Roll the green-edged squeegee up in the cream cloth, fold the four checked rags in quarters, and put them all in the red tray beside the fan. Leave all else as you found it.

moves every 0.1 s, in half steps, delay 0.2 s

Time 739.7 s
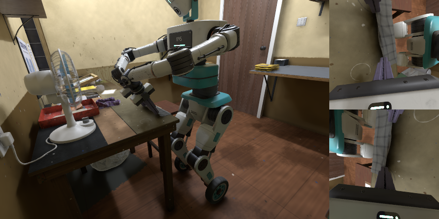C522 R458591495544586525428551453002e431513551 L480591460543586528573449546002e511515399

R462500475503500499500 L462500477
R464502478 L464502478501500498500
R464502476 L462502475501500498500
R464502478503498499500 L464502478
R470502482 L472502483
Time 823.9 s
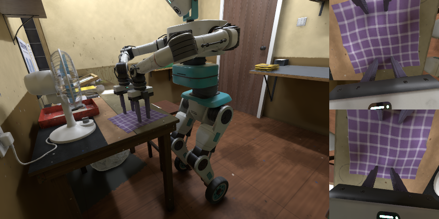C522 R437594476501600500423501436046e431510549 L464594445501600500575500566047e514504393

L501500498
hold
hold
R500502500 L500502500
R500506500 L500506500
R500510500 L500510500
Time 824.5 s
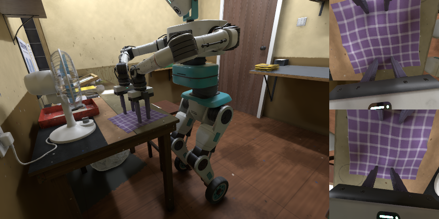C522 R437594476501600500423501436046e431510549 L464594445500600500575500566047e514504393

R498510499 L500510500
R500510500 L500512500
R500512500
R500510500
L500510500
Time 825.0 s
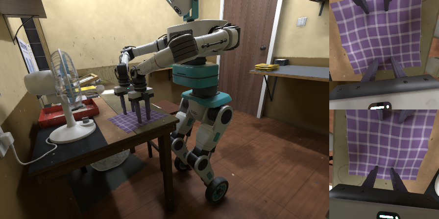C522 R437595476500600500423500436045e431511549 L464595445500600500575500566047e514505393

hold
hold
R500508500500500500495 L500508500500500500495
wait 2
R500508500501500498495 L500510500500500500495
hold
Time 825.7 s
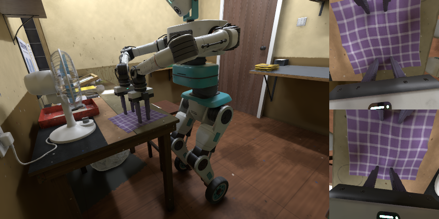C522 R437595476500600500423500436041e431511548 L464595445500600500575500566042e514505393

R499508502500500500495 L500508500500500500495
hold
R499510502501500498495 L500508500498500499495
hold
R499508502500500500496 L501510498500500500495
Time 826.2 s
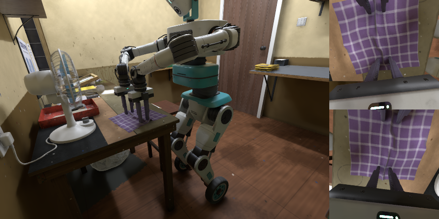C522 R437595476500600500423500436026e431511548 L464595445500600500575500566029e514505393

hold
R501510503 L501508498500500500497
hold
L501510498
hold
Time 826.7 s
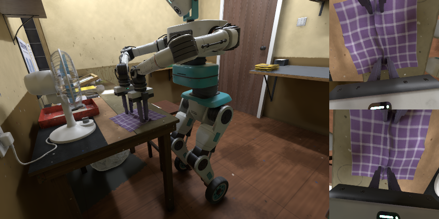C522 R437595476500600500423500436022e431511548 L464595445500600500575500566021e514505393

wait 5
R499510502501500498495 L501510498499500497495
hold
L501510498500500500495
L503510499500500500495
R501510503500500500495
L503510499500500500497
R501512503501500498496
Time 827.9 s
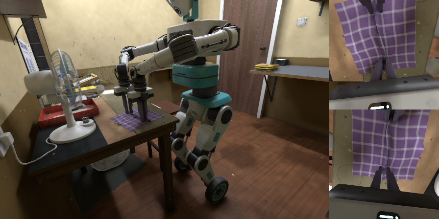C522 R437595476500600500424500436017e431511548 L464595445500600500575500566012e514505393

L501510498499500497497
R499510502501500498497 L501510498499500497500
L501512498500500500497
R499510502502500501497 L501510498
hold
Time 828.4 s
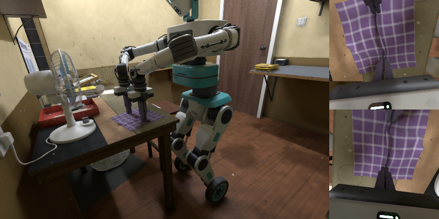C522 R437595476500600500424500436002e431511549 L464595445500600499575500566004e513505394

L503508499
R501510503501502498504
L501510498501500498504
hold
hold
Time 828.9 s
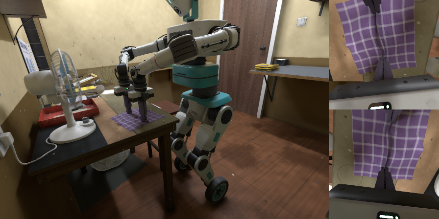C522 R437595476500600500423500436002e431511548 L464595445499600499575501566002e514505393

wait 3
R501502503 L503502499
R501494503 L503492499
R501480503500500500500 L502480501
R503468503 L501470503
R513462511500504500500 L504464506501504498500
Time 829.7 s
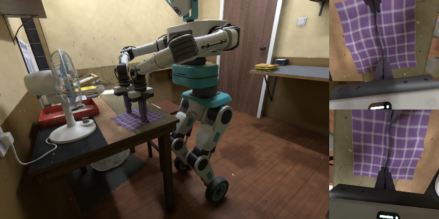C522 R437595476501600501423501436002e431511548 L464594445500600500575500566003e514505393

R521460517501508498500 L509458510501510496500
R526458523501510496500 L511456511501514496500
R528458523503512497500 L511458511501514498500
R528458523503512497500 L512458513503514499500
R528458523503510497500 L516458515503514497500
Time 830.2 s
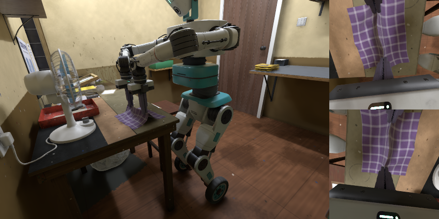C522 R441584479501600500420501440002e430506553 L466584446502600500579498561002e514499392

R536460531505506493500 L528460523505508493500
R543464538507502488500e502492511 L540464534506502489500e499482502
R547466539508502486500e502484522 L545466538509500488500e502482501
R547464539505502487500e503478520 L547466539509500486500
R547464539507500488500e502482522 L547464539509500486500
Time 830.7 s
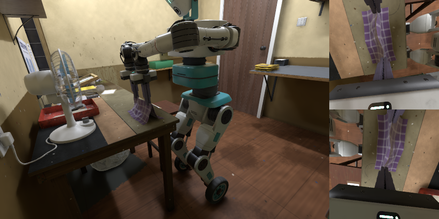C522 R451573487506600504416508446002e430502558 L473573452506600504584493554002e515494392

R547468539508500486500 L549468540511500489500
R546476537506500485500 L548476537511500489500
R549488535508500484500 L549490535511500487500
R549496535508500484500 L548494537511500487500
R549498535506500485500 L549496535511500487500
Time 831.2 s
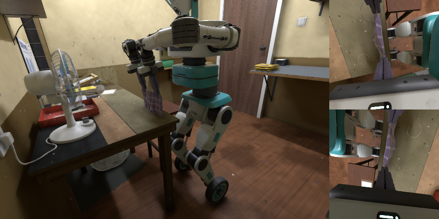C522 R464564498519598509417520447002e431499564 L486564463516598512583479553002e515492391

R550496536506500485500 L549496535511500487500
R547496533506500485500 L547498535511500489500e500512500
R537498527505500487500 L536498529510500491500e501508498
R525498520504500491500 L525498518507500494500
R514500509 L512500509
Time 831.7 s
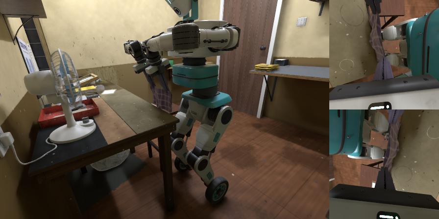C522 R477563507532594514421535449002e433500569 L499563473527594522579465550002e515496391

R504500501 L503500503501500498500
hold
hold
hold
hold
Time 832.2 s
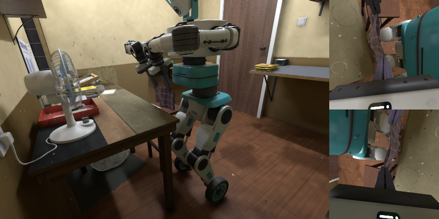C522 R481563510536592516423539449002e433501571 L502563475530592525578461549002e515497391

hold
hold
hold
R502512501501500498500 L502512501
R504528501 L504528501
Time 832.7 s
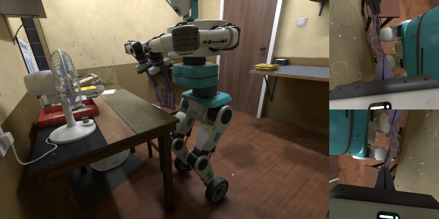C522 R481563510536592516423539449002e433501571 L502563475530592525578461549002e515497391

R503542503501500498500 L506540502503500499500
R503548503501500498500 L506548502503500497500
R504548501501500498500 L502550501
R502546501501500496500 L500548500503500499500
R498544499501500496500 L498544499503500497500
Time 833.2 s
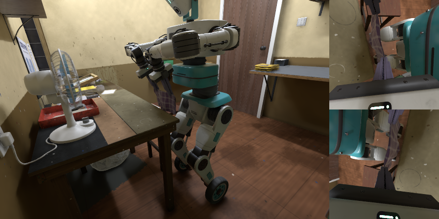C522 R481571510537591517423540450002e433505571 L503571476531591526578460548002e516502391

R496542499501500496500 L497542497503498497500
R493536495501500496500 L493536495503500497500
R490532492503500497500e497508486 L490532492501500496500e499512504
R485524490503500497500 L485524490501500496500
R479518488 L479518488501500496500
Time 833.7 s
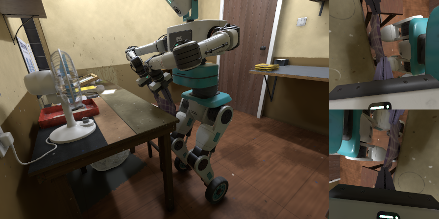C522 R481583510541590518425544450002e434511570 L503583475534590529577456547002e517510391

R478516485503500499500 L480518486
R478518485503500499500 L480518486501500498500
R478514485503500499500 L476514484501500498500
R474512484 L474510484499500497500
R471508481502498501500 L472508483
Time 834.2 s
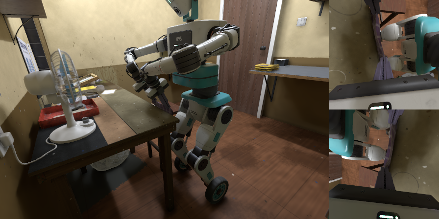C522 R475588506543588521426547451002e433513565 L498588472537588529575453547002e516513392

R471506481504498501500 L471506481499502497500
R469504480 L469504480499502497500
R467504481502500501500 L467504479497500497500
R465504478503500499500 L465504478499500497500
R466504477503500497500 L465504478501500496500
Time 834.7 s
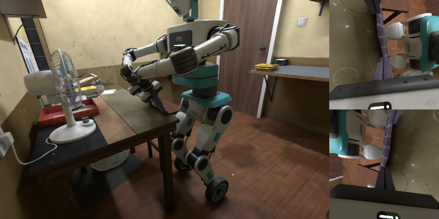C522 R468591502542588523427548452002e432514559 L490590467539587528574451546002e514514395

R466504477503500497500 L466504477501500496500
R465504478503500499500 L465502478
R465502478503500499500 L464502478499500497500e481496521
R464502476503500499500e499496463 L464502478500500496500e480496525
R464502478503498499500e500494461 L464502476e483500521
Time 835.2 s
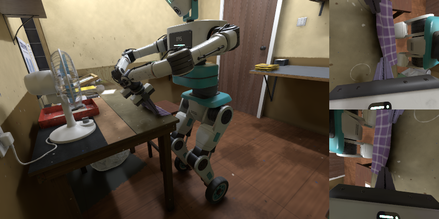C522 R458592496545586526428551453002e432515551 L480591461542586529573449546002e511515399

R464502478 L466502477501500498500e483500523
R465502478502500501500 L466502477
R465500478503500499500 L464502478
R466500477 L464502478501500498500
R465502478502500501500 L465502478
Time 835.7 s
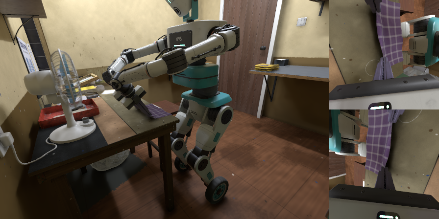C522 R448592489545585528429553454002e432515541 L470592454545584529571446546002e506515406

R472502483502500501500 L472502483
R481502488 L482502487498502499500
L492500493
R499500497
hold
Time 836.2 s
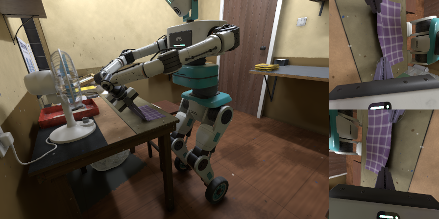C522 R440592484546584529429555455002e433515533 L462592449546584529570445545002e502516415

hold
R500500500501500498500
hold
hold
R500500500500500500512 L500500500500500500512
